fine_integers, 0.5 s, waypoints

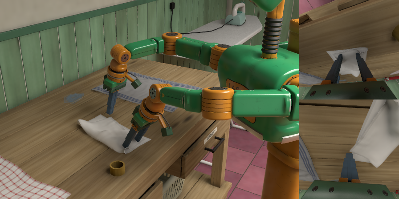R 378 -414 879, 14 -20 -97, 85 53 1, 0. L 375 -200 867, 21 -45 -86, 91 41 1, 43. Camera 718 715 1451, -37 -83 -41, -92 40 0
37837,-41407,87885,14191,25461,-1591,0,37527,-19957,86671,14586,22358,-3782,4298

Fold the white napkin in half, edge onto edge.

37785,-41434,86935,14194,25464,-1593,0,37500,-19948,86430,14692,22333,-3731,4273
